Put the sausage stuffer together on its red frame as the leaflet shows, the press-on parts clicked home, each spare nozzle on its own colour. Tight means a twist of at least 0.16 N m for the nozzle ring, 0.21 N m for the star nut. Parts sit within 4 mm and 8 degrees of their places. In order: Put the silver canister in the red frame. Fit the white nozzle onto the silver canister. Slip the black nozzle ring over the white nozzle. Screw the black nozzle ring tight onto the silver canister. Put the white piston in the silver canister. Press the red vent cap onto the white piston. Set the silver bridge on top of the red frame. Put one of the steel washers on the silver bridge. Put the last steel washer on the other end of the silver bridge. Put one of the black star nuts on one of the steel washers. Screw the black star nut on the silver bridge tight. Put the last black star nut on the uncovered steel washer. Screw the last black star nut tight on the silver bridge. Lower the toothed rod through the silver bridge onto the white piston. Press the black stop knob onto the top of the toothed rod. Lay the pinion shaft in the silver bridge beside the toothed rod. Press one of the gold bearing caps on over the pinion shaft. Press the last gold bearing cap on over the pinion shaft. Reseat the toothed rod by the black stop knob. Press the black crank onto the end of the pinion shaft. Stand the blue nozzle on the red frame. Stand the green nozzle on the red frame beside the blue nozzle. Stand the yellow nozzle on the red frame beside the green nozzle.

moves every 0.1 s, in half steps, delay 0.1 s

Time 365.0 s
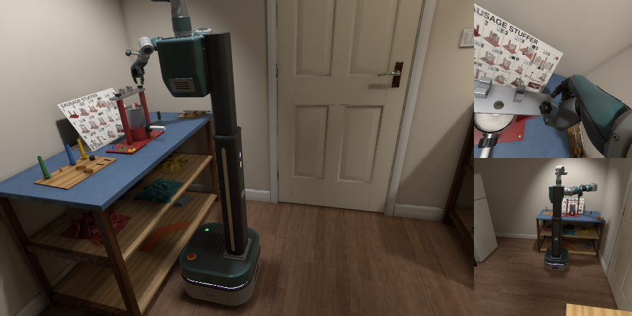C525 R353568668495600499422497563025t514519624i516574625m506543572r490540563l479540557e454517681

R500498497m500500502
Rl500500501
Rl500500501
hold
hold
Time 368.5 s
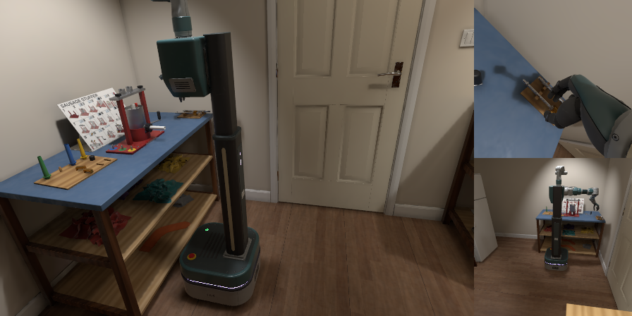C525 R397614735498600499509501600028t515526624i524568625m506568625r490540566l479539560e468530681

R554550575500522500500
R553548571500518500500
R549544566503516500500
R538534552503514500500
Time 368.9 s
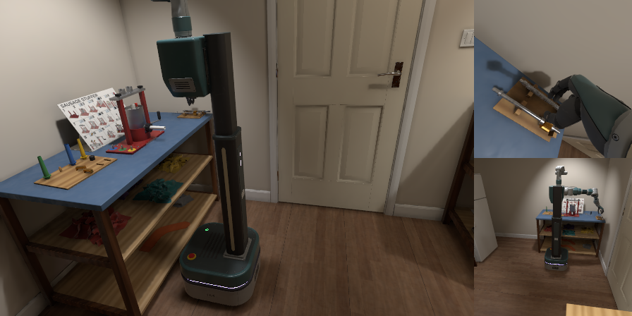C525 R408626751498600499524502597028t515525624i524568626m506569625r490540566l479539560e461533681

R528522534501510499500
R515510516
hold
hold
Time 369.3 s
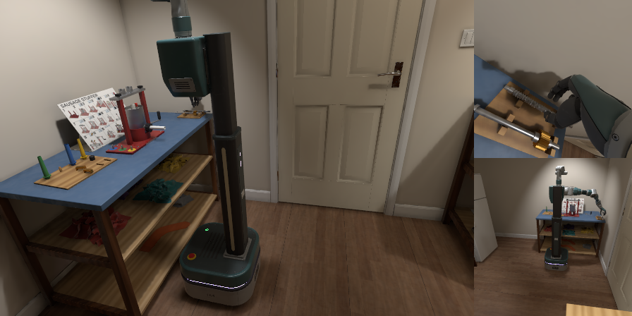C525 R413630759498600499529501596028t515525624i524568626m506569625r490540566l479539560e454536681

hold
Re501512499
hold
Re504518499
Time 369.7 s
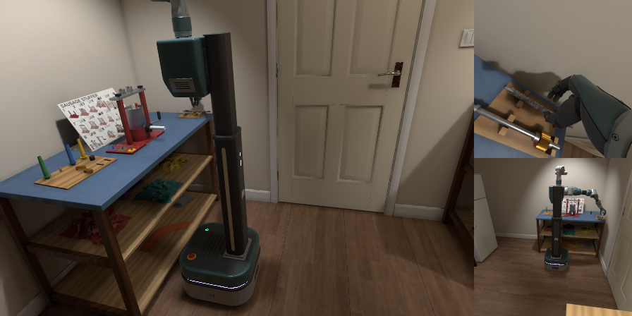C525 R413630759498600499529501596028t515525624i524568626m506569625r490540566l479539560e454537681

Re510522496
hold
Re507520496
hold
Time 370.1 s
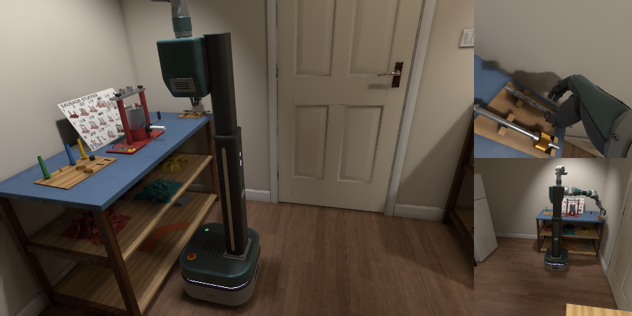C525 R413630759499600499529501596028t515525624i524568626m506569625r490540566l479539560e457540681

Re504520496
Re504522496
hold
Re506524495
